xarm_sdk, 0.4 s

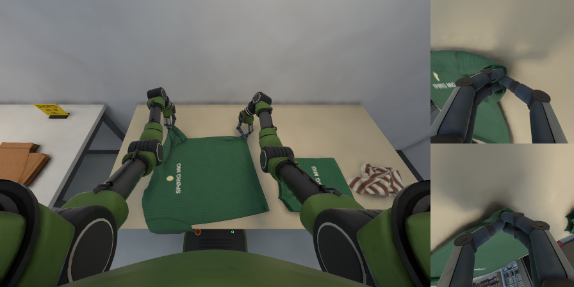R 647 -177 851, -40 0 -91, -49 -85 21, 0, tips 0 -5 141, 12 7 144, -12 7 144. L 704 273 858, -34 0 -94, 90 -28 -33, 0, tips 0 6 142, 12 -6 144, -12 -4 143. Base. Head 0 57. Camera 109 0 1605, 53 0 -85, 0 -100 0
right.set_servo_cartesian([647.4, -176.5, 850.8, 166.9, 20.1, -34.7])
right.set_gripper_position(0)
right.move_thumb(0.0, -5.0, 141.0)
right.move_index(11.5, 6.8, 143.9)
right.move_middle(-11.5, 7.0, 144.1)
left.set_servo_cartesian([703.9, 273.5, 858.3, -160.7, 5.3, 74.6])
left.set_gripper_position(0)
left.move_thumb(0.0, 5.6, 141.6)
left.move_index(11.5, -6.1, 143.7)
left.move_middle(-11.5, -3.9, 143.4)
base.move(0.0, 0.0, 0.0)
head.move(0.1, 57.4)

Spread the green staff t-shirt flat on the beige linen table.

right.set_servo_cartesian([646.1, -176.2, 852.0, 166.9, 19.9, -34.7])
right.move_thumb(0.0, 14.2, 129.0)
right.move_index(11.5, -9.2, 135.3)
right.move_middle(-11.5, -9.3, 135.6)
left.set_servo_cartesian([702.6, 273.8, 859.6, -160.8, 5.4, 74.6])
left.move_thumb(0.0, -15.4, 128.6)
left.move_index(11.5, 11.7, 134.6)
left.move_middle(-11.5, 12.4, 134.6)
base.move(8.8, -0.8, 0.0)
head.move(-0.1, 57.5)
